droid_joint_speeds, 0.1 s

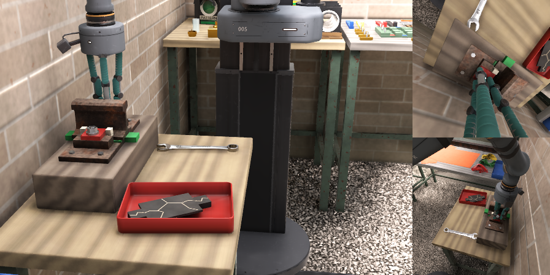R joints -8 60 51 84 -15 53 129, 482 -318 141, -1 0 -100, 24 97 0, 29. Torso joints 804. Base. Camera 1583 81 521, -92 -14 -37, -14 99 -1

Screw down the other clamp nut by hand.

[0.25, -0.31, -0.08, 0.17, -0.01, -0.07, -2.09, 0.77, 0.000, 0.000, 0.000, 0.00]
